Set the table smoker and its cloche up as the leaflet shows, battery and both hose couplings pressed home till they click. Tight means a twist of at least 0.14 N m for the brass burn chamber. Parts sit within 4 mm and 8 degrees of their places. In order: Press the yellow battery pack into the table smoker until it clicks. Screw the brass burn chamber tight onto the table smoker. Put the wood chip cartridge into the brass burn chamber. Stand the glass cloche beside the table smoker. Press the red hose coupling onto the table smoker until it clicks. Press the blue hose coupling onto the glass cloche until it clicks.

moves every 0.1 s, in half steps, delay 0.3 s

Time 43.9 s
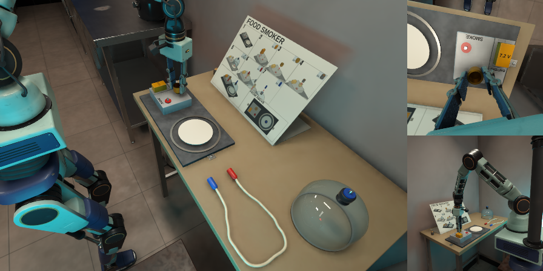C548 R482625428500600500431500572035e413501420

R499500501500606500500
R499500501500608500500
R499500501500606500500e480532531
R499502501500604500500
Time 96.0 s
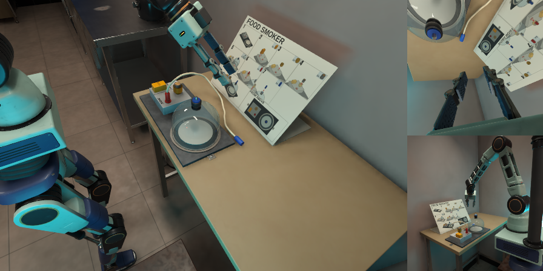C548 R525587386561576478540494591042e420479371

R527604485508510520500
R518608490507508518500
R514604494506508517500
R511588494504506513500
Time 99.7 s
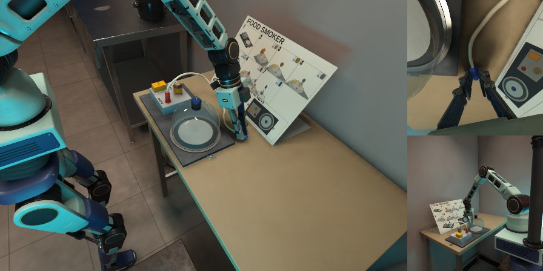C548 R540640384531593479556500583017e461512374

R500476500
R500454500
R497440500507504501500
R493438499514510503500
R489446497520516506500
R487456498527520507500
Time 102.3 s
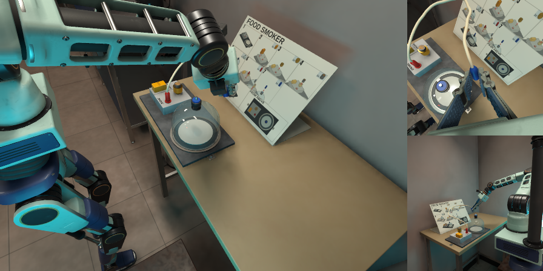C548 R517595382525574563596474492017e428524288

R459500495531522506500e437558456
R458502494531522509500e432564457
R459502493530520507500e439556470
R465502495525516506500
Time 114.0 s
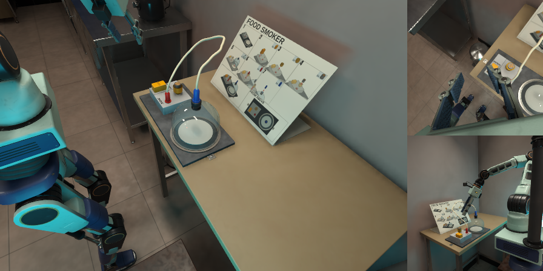C548 R444580425507587549599499488059e420494308

hold
hold
hold
hold
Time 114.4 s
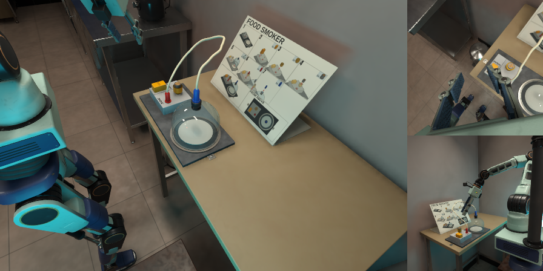C548 R444580425507587549599499488059e420494308

hold
hold
hold
hold
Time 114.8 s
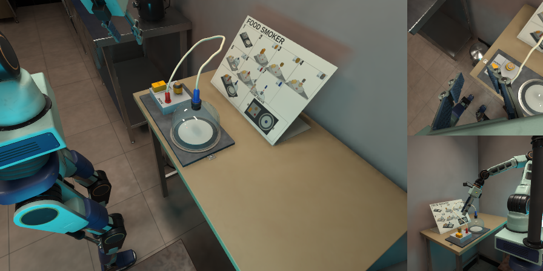C548 R444580425507587549599499488059e420494308

done
